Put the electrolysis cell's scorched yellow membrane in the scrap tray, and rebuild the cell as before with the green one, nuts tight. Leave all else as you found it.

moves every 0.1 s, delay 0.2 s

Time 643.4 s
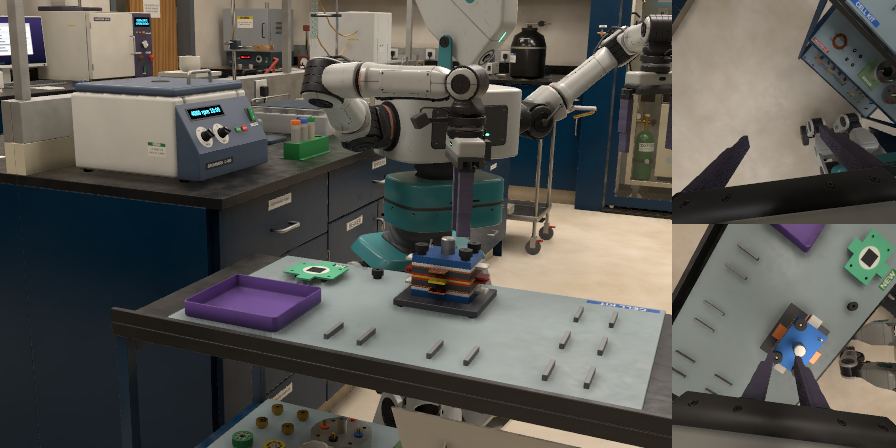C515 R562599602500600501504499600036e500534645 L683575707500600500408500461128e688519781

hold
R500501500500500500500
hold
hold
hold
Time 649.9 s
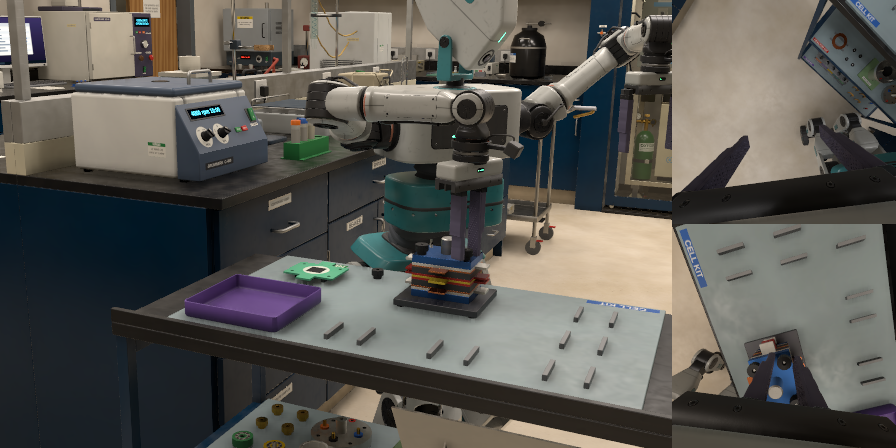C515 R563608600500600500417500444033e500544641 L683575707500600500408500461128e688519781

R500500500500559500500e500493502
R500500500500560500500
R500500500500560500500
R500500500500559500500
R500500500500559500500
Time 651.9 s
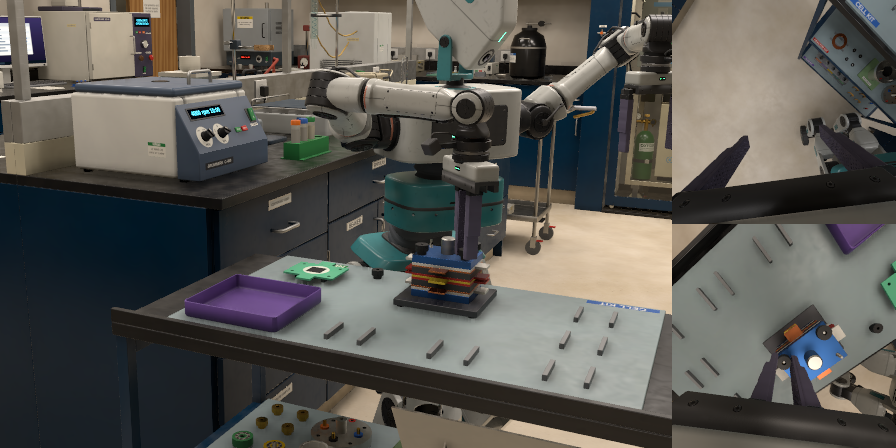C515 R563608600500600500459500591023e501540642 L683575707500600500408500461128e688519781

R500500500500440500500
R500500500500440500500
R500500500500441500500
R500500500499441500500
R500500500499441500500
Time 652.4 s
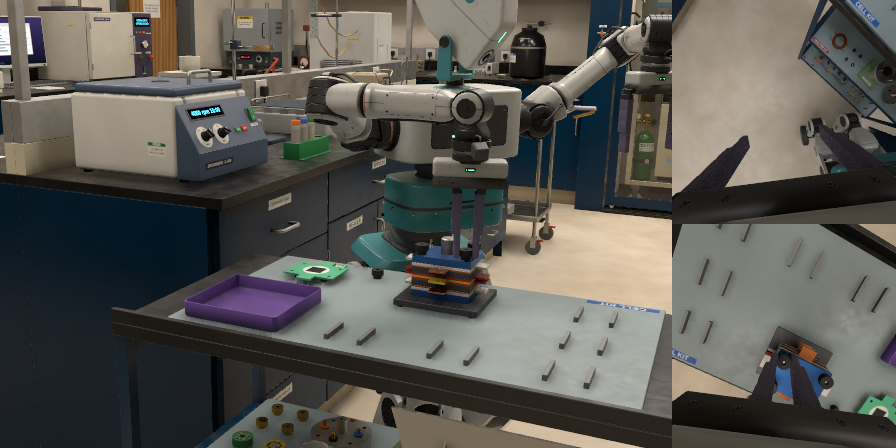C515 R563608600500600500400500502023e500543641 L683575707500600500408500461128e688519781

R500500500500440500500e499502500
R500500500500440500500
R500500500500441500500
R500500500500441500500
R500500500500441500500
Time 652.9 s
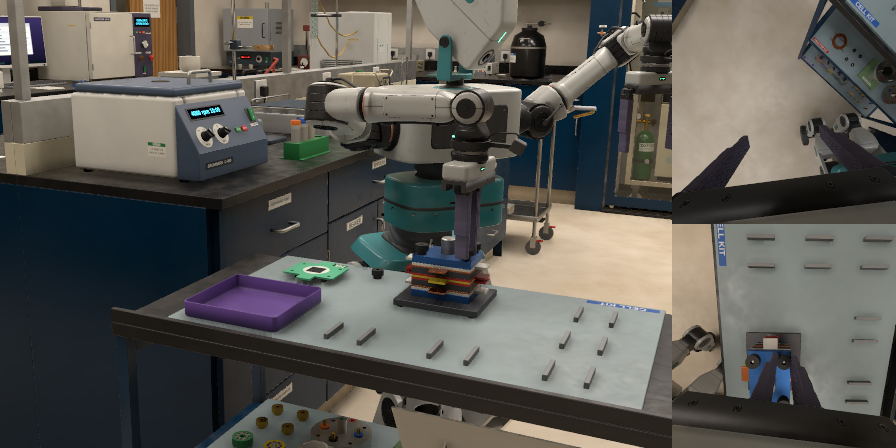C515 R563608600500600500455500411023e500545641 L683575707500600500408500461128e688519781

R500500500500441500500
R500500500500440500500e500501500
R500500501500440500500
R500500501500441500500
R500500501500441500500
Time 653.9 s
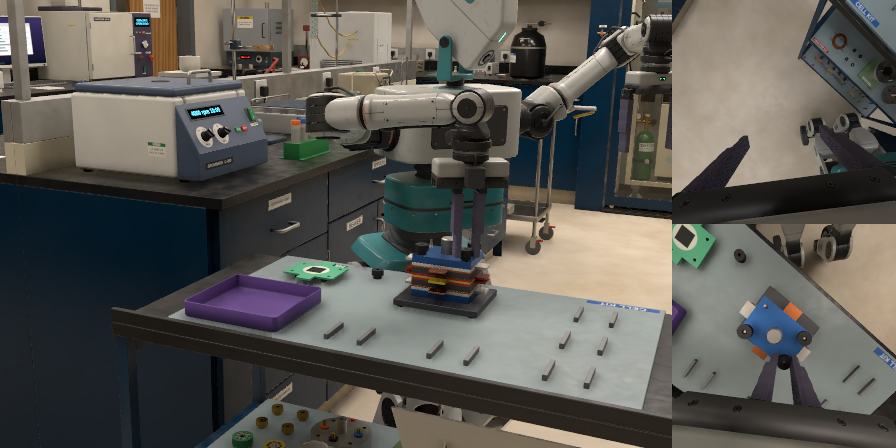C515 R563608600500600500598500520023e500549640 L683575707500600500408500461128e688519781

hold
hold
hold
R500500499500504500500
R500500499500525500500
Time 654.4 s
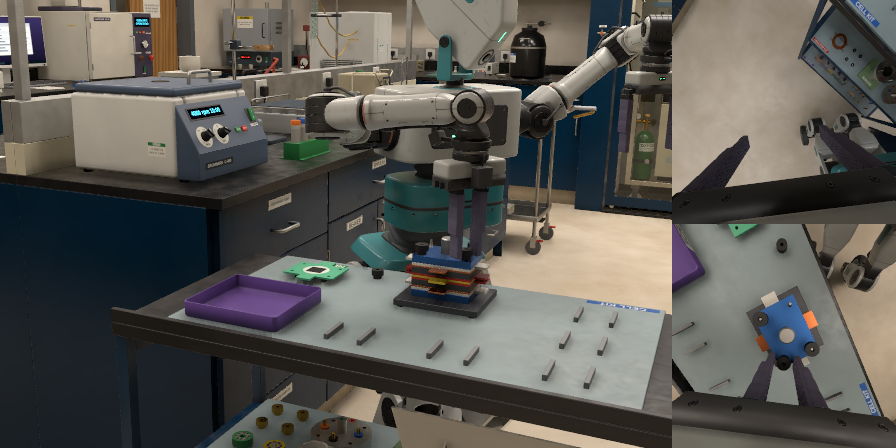C515 R563608600500600500587500549034e500549640 L683575707500600500408500461128e688519781

R500500500500547500500
R500500500500557500500
R500500500500559500500e500495501
R500500500500560500500
R500500501500559500500
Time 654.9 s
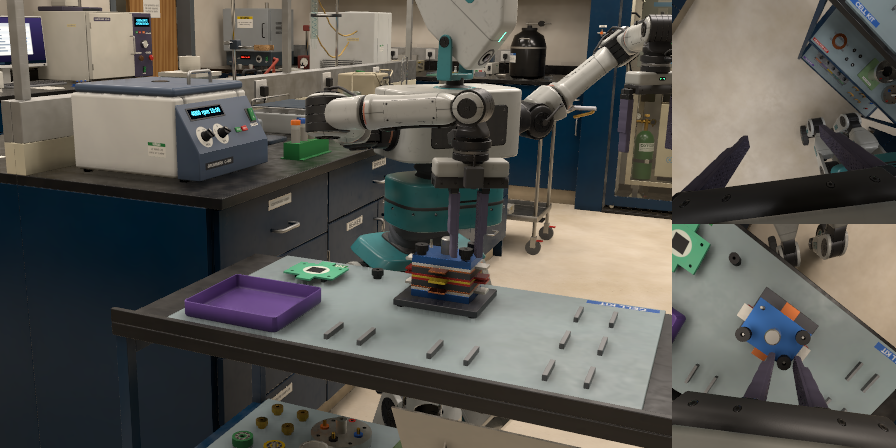C515 R563608600500600500600500492034e500549640 L683575707500600500408500461128e688519781

R500500500500559500500
R500500500500559499500e498494502
R500500500500560499500
R500500500500560500500
R500500500500559500500
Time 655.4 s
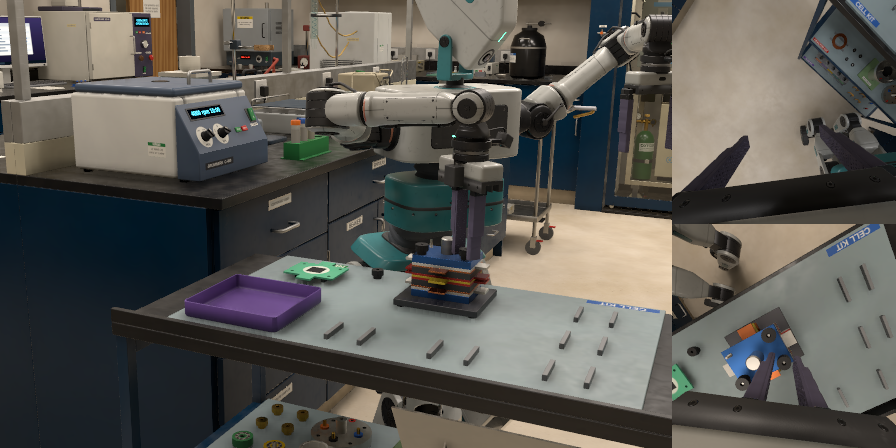C515 R563608600500600500536500407034e500547640 L683575707500600500408500461128e688519781

R500500500500559500500
R500500500500559500500
R500500500500559500500e501492502
R500500500500559500500
R500500500500560500500
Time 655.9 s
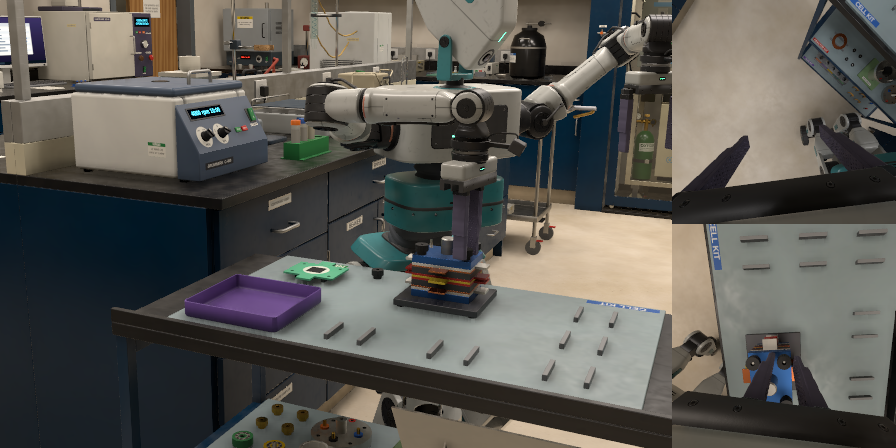C515 R563608600500600500432500427034e500545641 L683575707500600500408500461128e688519781

R500500500500560500500
R500500500500559500500
R500500500500559500500
R500500500500559500500
R500500500500559500500e502492502
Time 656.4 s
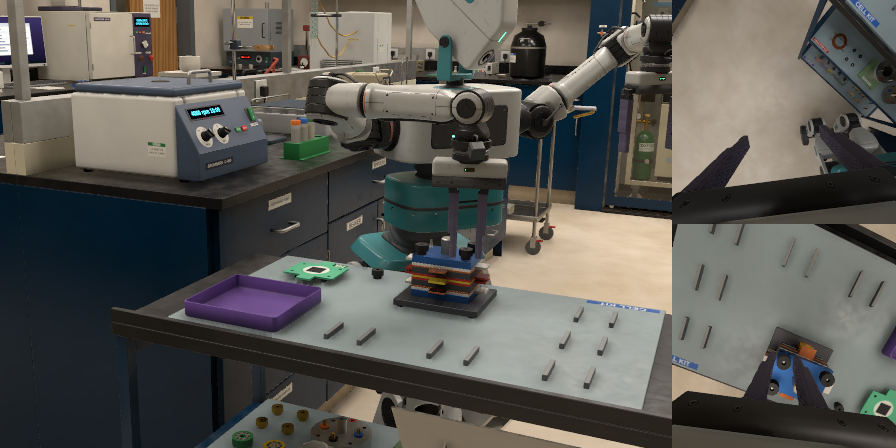C515 R563608600500600500405500530034e500542642 L683575707500600500408500461128e688519781

R501500500500559500500
R500500500500559500500
R500501500500556500481
R500500500500535500500
R500500500500512500500
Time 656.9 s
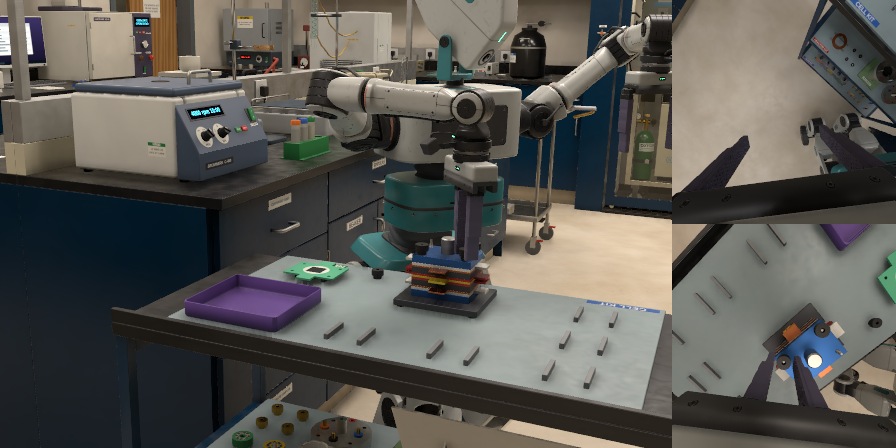C515 R563608600500600500485500599034e501539643 L683575707500600500408500461128e688519781

hold
hold
hold
hold
hold
R500500500500475500500
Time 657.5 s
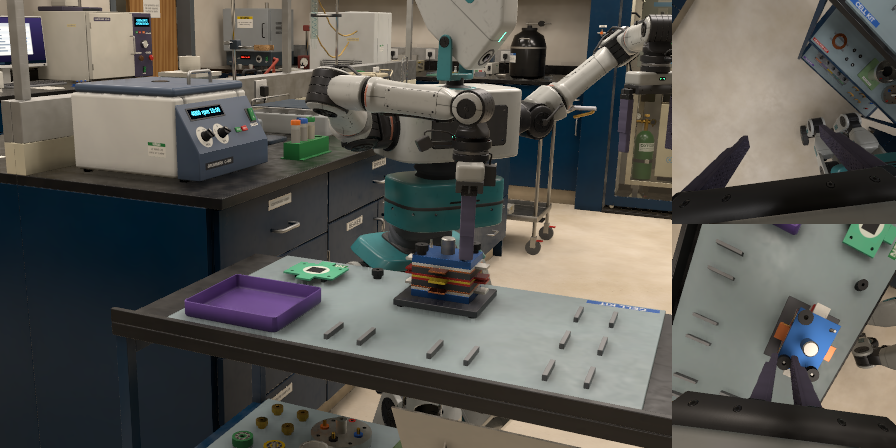C515 R563608600500600500517500599023e501538643 L683575707500600500408500461128e688519781

R500500500500450500500
R500500500500442500500e499504499
R500500500500441500500
R500500500500440500500
R500500500500441500500
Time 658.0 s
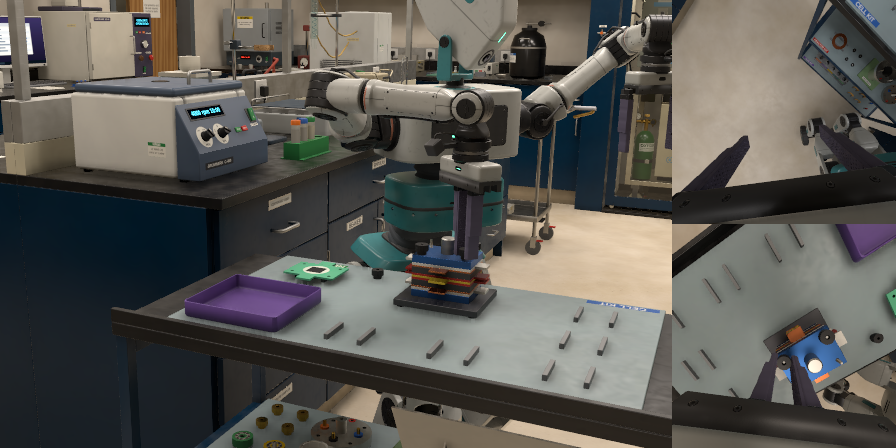C515 R563608600500600500449500586023e501540642 L683575707500600500408500461128e688519781

R500500500500441500500
R500500500500440500500e500503499
R500500500500440500500
R500500500500441500500
R500500500500441500500
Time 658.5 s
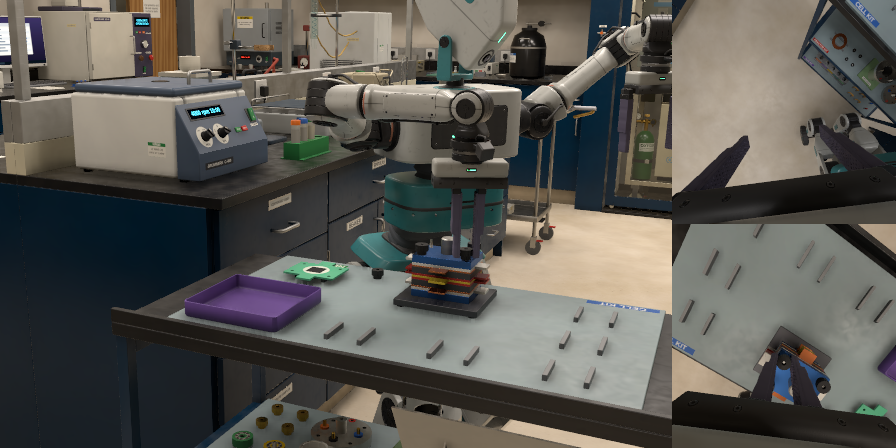C515 R563608600500600500400500491023e500543642 L683575707500600500408500461128e688519781

R500500500500441500500
R500500500500441500500e501502499
R500500500500441500500
R500500500500440500500
R500500500500440499500
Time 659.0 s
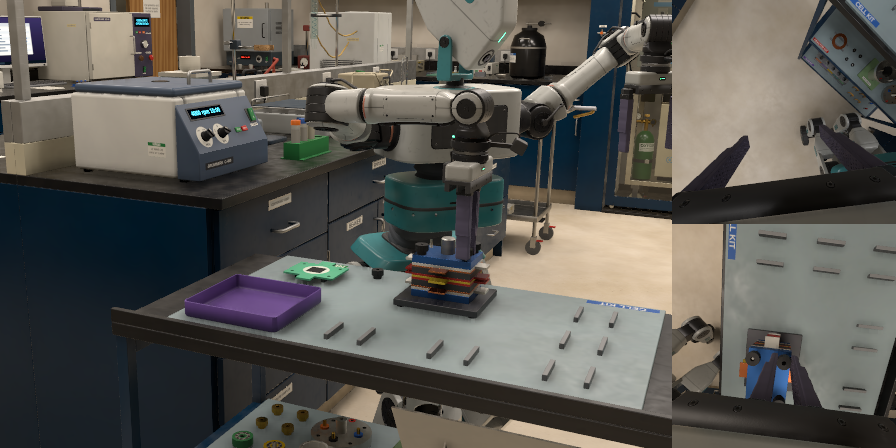C515 R563608600500600501464501407023e500545641 L683575707500600500408500461128e688519781

R500500500500441499500
R501500500499441500500e499501500
R500500501499440500500
R500500501500440500500
R500500501500441500500
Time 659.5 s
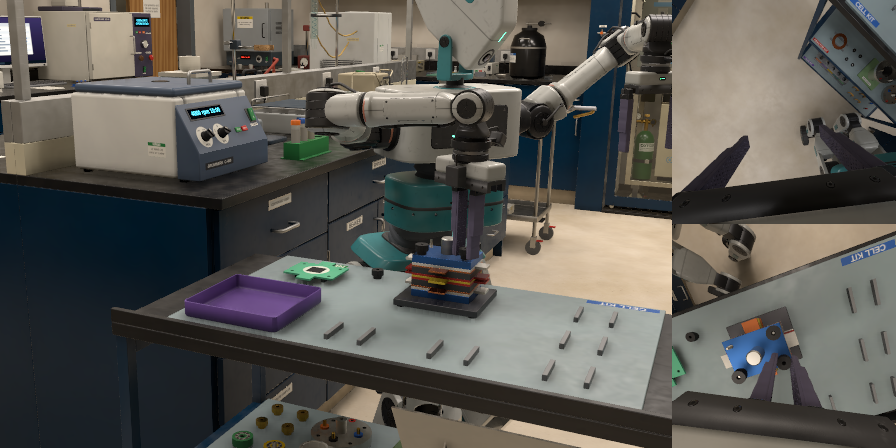C515 R563608600500600500569500427023e500547640 L683575707500600500408500461128e688519781

R500500501500441500500
R500500501500441500500
R500500501500445500510e500500500
R500500501501465500500
R500500501501487500500
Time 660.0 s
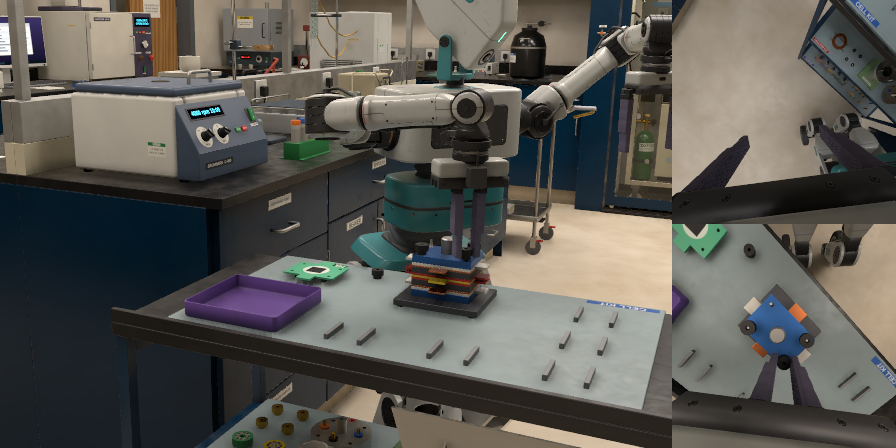C515 R563608600500600500596500529023e500550640 L683575707500600500408500461128e688519781

R500500501500498500500
hold
hold
R500500499500505500500
R500500499500525500500
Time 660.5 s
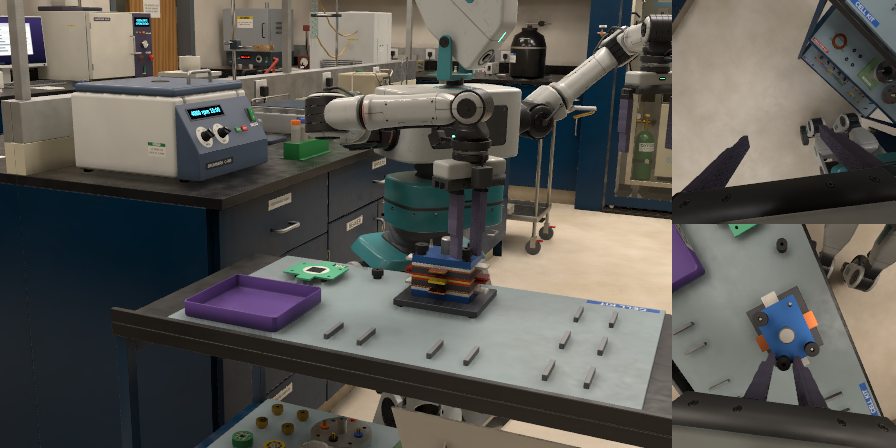C515 R563608600500600500587500549033e500549640 L683575707500600500408500461128e688519781

R500500500500547500500
R500500500500557500500
R500500500500559500500
R500500500500560500500e500495501
R500500500501560500500
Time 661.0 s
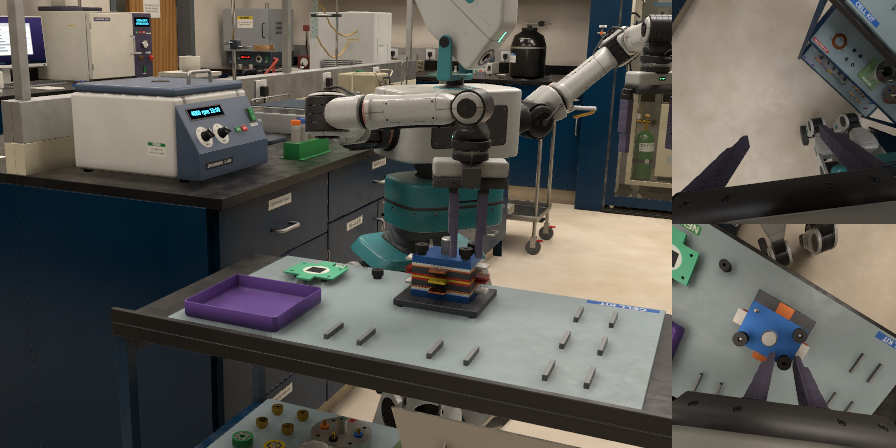C515 R563608600500600500598500481033e500549640 L683575707500600500408500461128e688519781

R500499501500559499500
R500500500500559500500
R500500500500559500500e500493502
R500500500500559500500
R500500500500559500500
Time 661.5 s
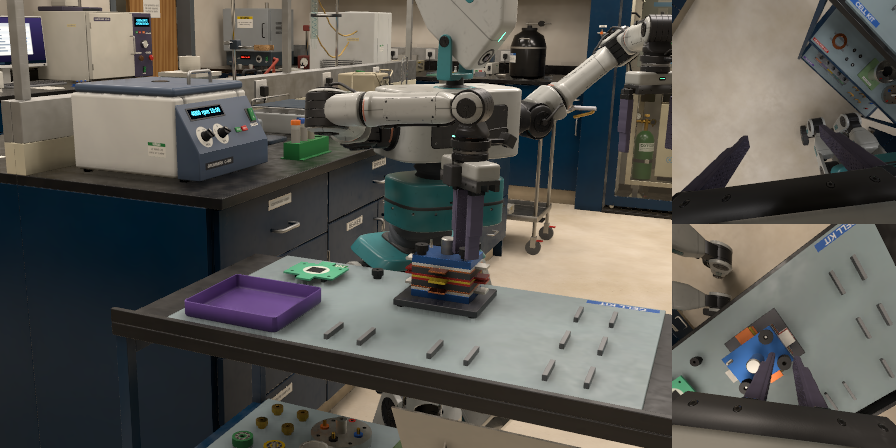C515 R563608600500600500525500403033e500547640 L683575707500600500408500461128e688519781

R500500500500560500500
R500500500500560500500
R500500500500559500500
R500500500500559500500e500494502
R500500500500559500500
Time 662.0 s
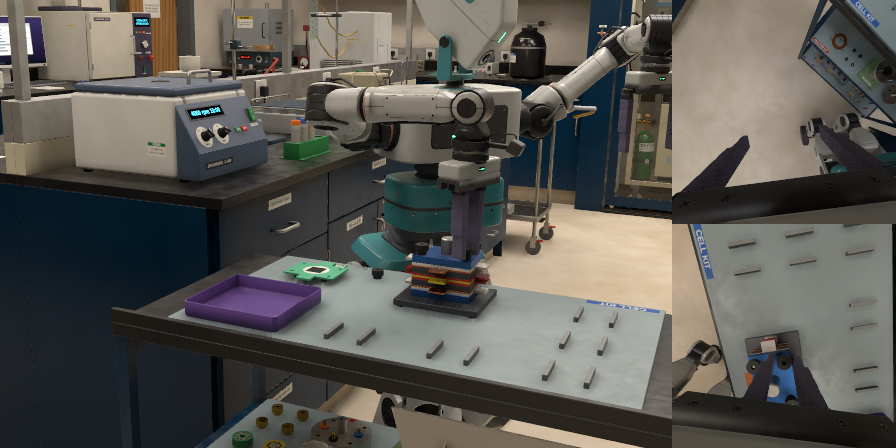C515 R563608600500600500423500436033e500545641 L683575707500600500408500461128e688519781

R500500500500559500500
R500500500500559500500
R500500500500559500500
R500500500500560500500e501492502
R500500500500560500500
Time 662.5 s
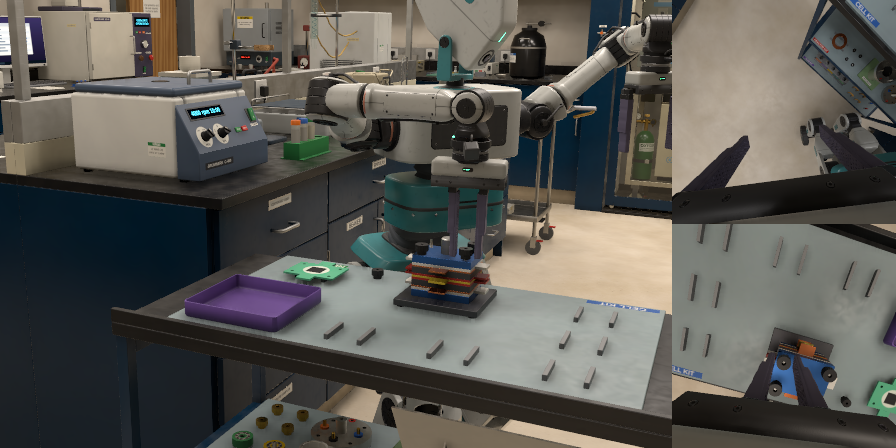C515 R563608600500600500405500530033e500542642 L683575707500600500408500461128e688519781

R501499500500559500500
R500500500501559500500
R500500500501555500481
R500500500500534500500
R500500500500512500500
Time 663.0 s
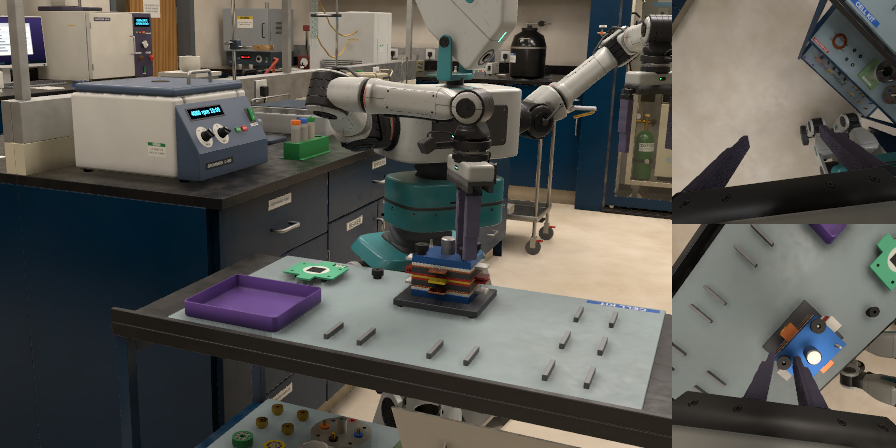C515 R563608600500600501497499600033e501539642 L683575707500600500408500461128e688519781

R500500500500502500500
hold
hold
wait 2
R500500500500475500500
R500500500500450500500e499502500
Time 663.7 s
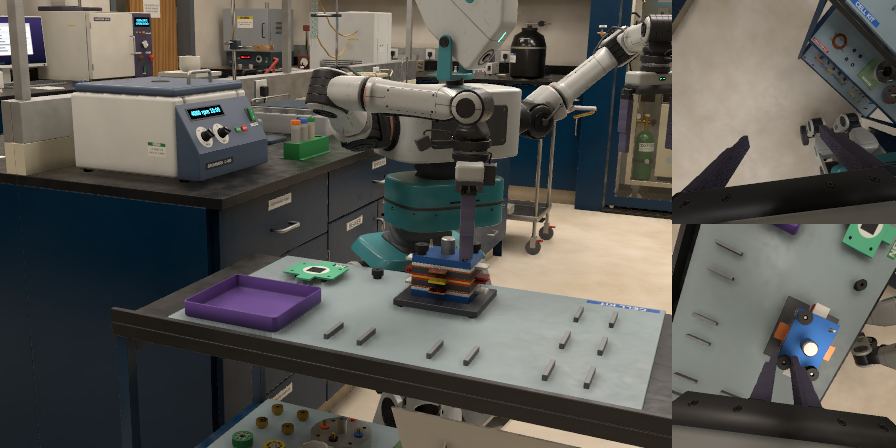C515 R563608600500600500517500599024e501538643 L683575707500600500408500461128e688519781

R500500500500442500500
R500500500500441500500
R500500500500440500500
R500500500499441500500
R500500500499441500500
